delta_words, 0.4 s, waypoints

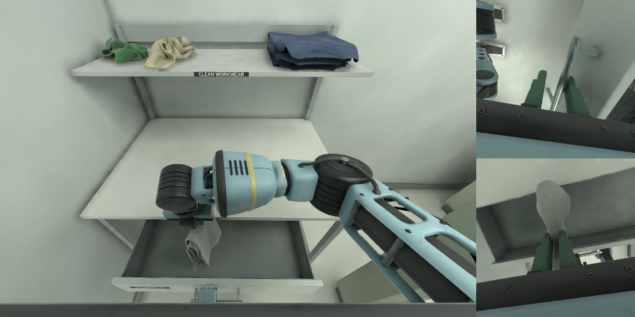R -117 471 240, 0 98 18, 100 0 -1, 11. L -83 695 77, 0 95 32, -1 -32 95, 29. Base. Head 0 43. Camera 1413, 0 68 73, 100 0 0

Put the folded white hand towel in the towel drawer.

R right 1 down 8 close 5 L near 1 tipaway 0 close 1 B500500500
